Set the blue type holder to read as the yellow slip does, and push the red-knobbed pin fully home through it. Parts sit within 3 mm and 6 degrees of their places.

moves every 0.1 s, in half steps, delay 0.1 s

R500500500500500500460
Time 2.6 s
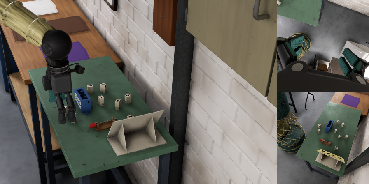C533 R443711538501600500538500407112e341623595

R504506510500498500460
R512514525500492500460e501498496
R524528548500484500460e499492477
R533540567500476500471e508496480
R539546578500468500500e518506498
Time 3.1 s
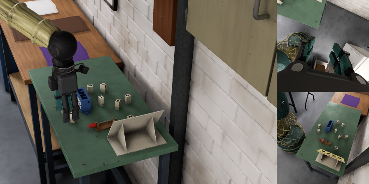C533 R447716546500600500546500411045e342622593

R542550584500462500500e526510505
R542552584501458499500e530510504
R540550582501454499500
R542550581501452499500
R542552584500450500500
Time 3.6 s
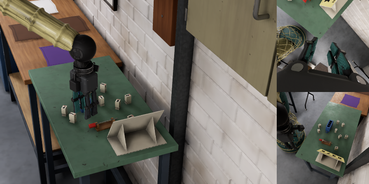C533 R458730569500600500576500436042e349625594

R542552584500446500500e544518498
R543550585501446499500e545520496
R542550584501446499500e548522496
R542552581501444499500e552526497
R542552584501446499500e554530499
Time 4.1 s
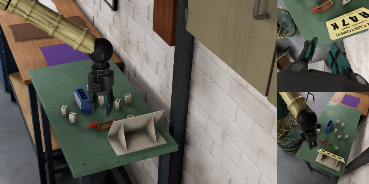C533 R470745592500600499598500481042e362630593

R542552584501448499500e555534503
R542550584501448499500e557538507
R542552584501450499500e558542509
R543552582501454499500e557546513
R543552582501458499500e556552517
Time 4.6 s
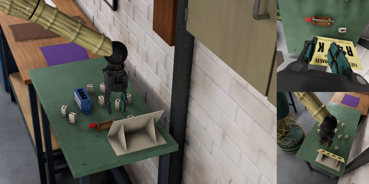C533 R482759615500600500595500530042e377640595

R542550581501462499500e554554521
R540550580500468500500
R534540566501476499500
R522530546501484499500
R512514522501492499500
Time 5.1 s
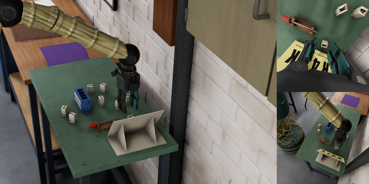C533 R492772635500600500582501557042e391655601

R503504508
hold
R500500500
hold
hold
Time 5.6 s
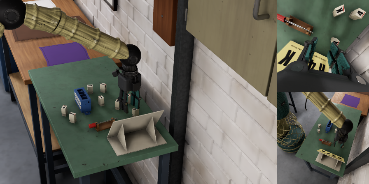C533 R493773637500600500581500559042e393658602

hold
hold
R500500503
R505500513
R511500527
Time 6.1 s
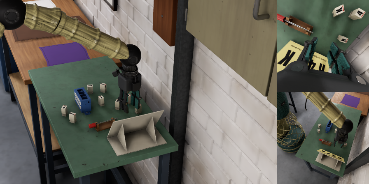C533 R493773638500600500581500559042e393658602

R517500546
R521500562
R523500566
R523500563
R517500546e509534528
